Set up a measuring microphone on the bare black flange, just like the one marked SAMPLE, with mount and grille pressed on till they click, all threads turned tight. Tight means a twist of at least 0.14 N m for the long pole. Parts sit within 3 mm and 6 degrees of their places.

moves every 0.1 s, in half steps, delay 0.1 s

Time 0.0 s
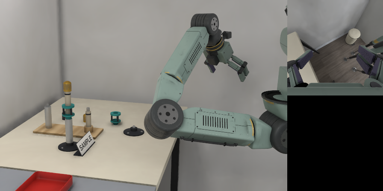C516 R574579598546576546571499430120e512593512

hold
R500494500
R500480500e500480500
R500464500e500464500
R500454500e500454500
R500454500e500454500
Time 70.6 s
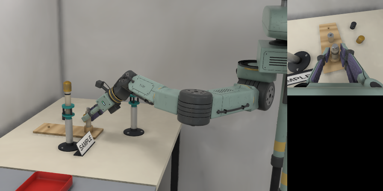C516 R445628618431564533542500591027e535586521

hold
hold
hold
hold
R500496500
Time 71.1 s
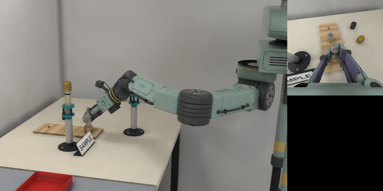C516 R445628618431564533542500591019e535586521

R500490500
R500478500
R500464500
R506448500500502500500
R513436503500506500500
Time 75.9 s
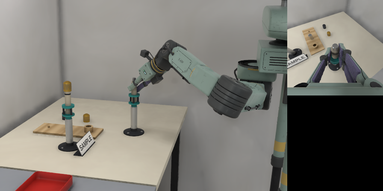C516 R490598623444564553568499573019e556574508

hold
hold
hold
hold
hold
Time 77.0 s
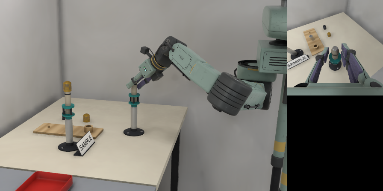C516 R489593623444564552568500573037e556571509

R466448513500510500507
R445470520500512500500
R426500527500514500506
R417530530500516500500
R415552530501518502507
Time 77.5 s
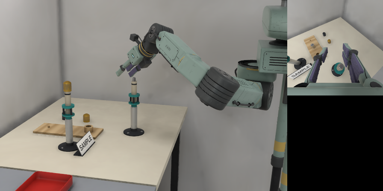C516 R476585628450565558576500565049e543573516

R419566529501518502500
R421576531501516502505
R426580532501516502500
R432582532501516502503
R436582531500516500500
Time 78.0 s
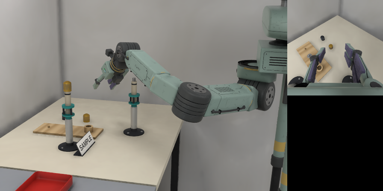C516 R455604637460564565586500552058e529588527

R442582531500514500500
R452578531501514502500
R463566526501510502500
R475552523500506500500
R486534516500504500500
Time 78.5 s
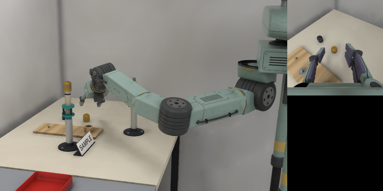C516 R442624645469564570591500541060e521600537

R494520510
R497510505
R499504502
hold
R500500500
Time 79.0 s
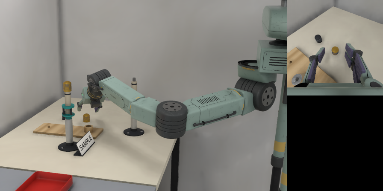C516 R440628647470564570592500539060e520602539

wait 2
R499506502
R498514507500500500492
R494528516
R491536521500500500484
R491540521
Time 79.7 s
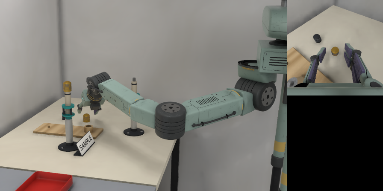C516 R439632649470564570592500539052e519603540

R494534518501500502493
R495524514
R496516507500500500500
hold
R501502502
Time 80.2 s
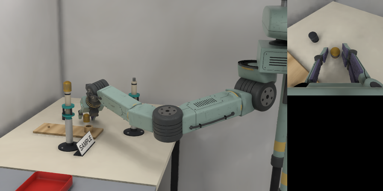C516 R438639653470564571592500539041e518607544

hold
hold
R500500500500500500473
hold
hold
hold
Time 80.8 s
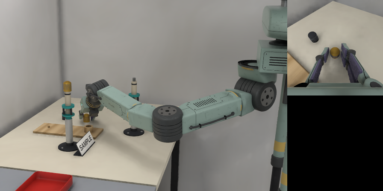C516 R438639653470564571592500539028e518607544

hold
hold
hold
hold
R500498500
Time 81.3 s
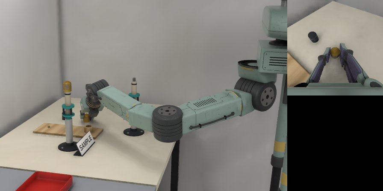C516 R438639653470564571592500539026e518607544

R500492500
R502482499500498500500
R505462497500496500500
R511440493500492500500
R519418487500488500500
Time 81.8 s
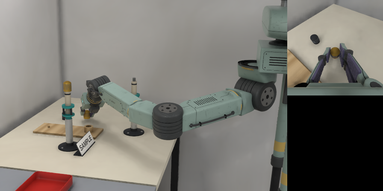C516 R439633653468564570591500541026e518605543

R530408482500484500500
R541402475500484500500
R551406472499484498500
R556410469499482498500
R561412466500482500500
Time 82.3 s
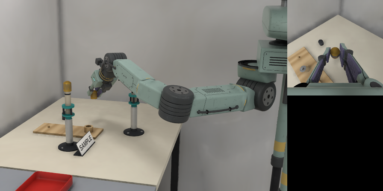C516 R449608647458564564584500554026e523588534

R565418463500484500500
R567422462499482498500
R569424462499482498500
R572428459500484500500
R575432456500484500500
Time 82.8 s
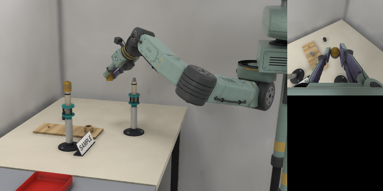C516 R469585635447564555572500569026e539568522

R577438455500482500500
R576452458499484498500
R571468461499486498500
R554488470499488498500
R536504478499492498500
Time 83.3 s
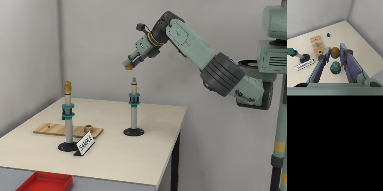C516 R486574625440564548562501578026e552561515

R518512489499496498500
R507512494
R502510499
R500506500
hold
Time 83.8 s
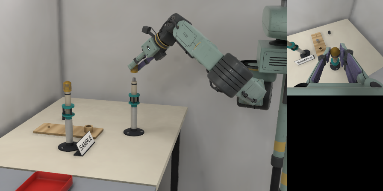C516 R490577623439565546560500580026e556561513

hold
hold
R500514500
R501526502
R501526502
R500518500
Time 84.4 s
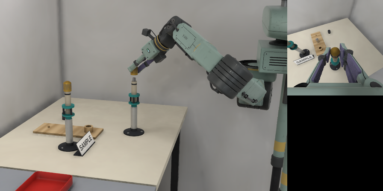C516 R490580623439565546560500580026e556562512

R500514500
R500512500
hold
hold
hold
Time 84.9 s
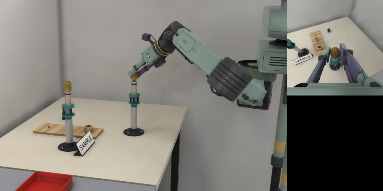C516 R490583623439565546560500580026e556563512

R500508500
R500516500
R500518500
R500516500
R500520500500500500500
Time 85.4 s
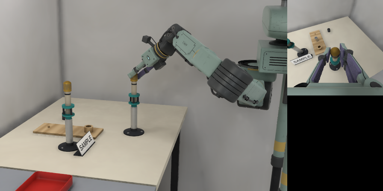C516 R490585623438564546560500580026e557564511

R500526500
hold
hold
R498514501
R498506501
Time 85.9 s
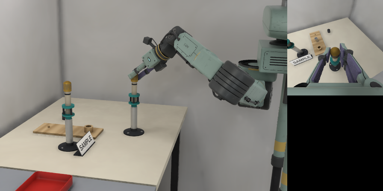C516 R490586623438563547560500580026e557565510

R498498501
R498490501
hold
R500494500
hold
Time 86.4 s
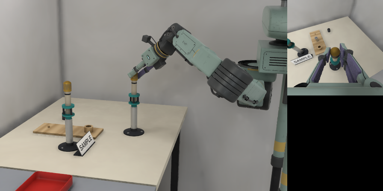C516 R490585623439564546560500580026e556564511

hold
R500504500
R500508500500500500517
hold
R500502500
hold
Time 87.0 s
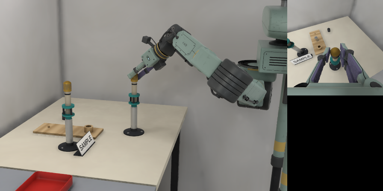C516 R490586623439564546560500580035e556564511

hold
hold
R502498499500500500507
R507494494
R513488488500500500526
R528478480
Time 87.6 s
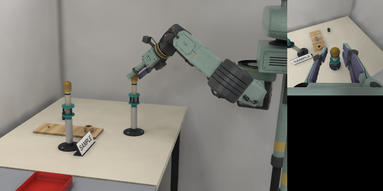C516 R491585623439564546560500580048e557564511

R540468471500500500533
R545462468
R541462469500500500522
R531472477
R519484487
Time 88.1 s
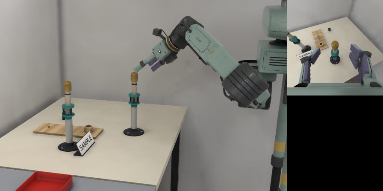C516 R500577615438564546560500580090e567566506

R509494494
R503498497
hold
hold
hold
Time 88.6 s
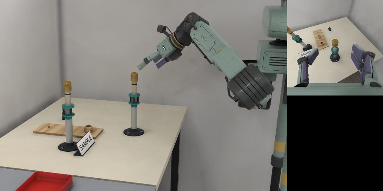C516 R503574613439564546560500580094e569566505

hold
hold
hold
hold
hold
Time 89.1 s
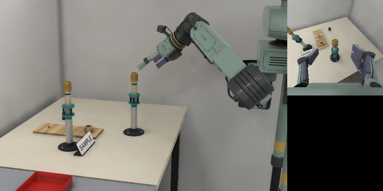C516 R503575613439564546560500580094e569566505

hold
hold
hold
hold
hold
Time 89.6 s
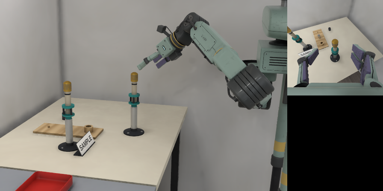C516 R503575613439564546560500580094e569566505

done
